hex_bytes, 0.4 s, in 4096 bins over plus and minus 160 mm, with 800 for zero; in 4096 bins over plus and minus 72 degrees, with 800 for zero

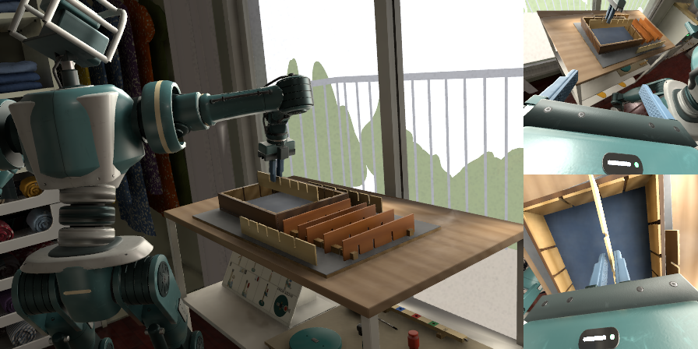R 5 372 1551, -11 97 19, 85 0 52, 13. L -527 209 1569, 86 50 -12, -10 -7 -99, 110. Base. Camera 479, -2 23 97, 99 11 0

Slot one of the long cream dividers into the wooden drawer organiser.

6407F57B380B9517FBE0A800800800800800800000800800800
